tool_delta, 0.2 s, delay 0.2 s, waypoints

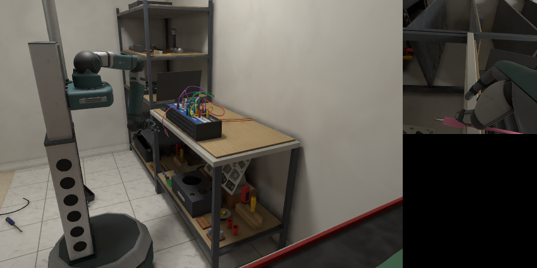R -291 589 1677, 71 56 42, -26 -35 90, 12, tips 15 28 124, 15 65 125, 7 43 75. Base. Camera 1339, 0 35 94, 100 0 0

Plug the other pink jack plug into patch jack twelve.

R525482530497494504501t500499500i500500500m500500500 B500500500
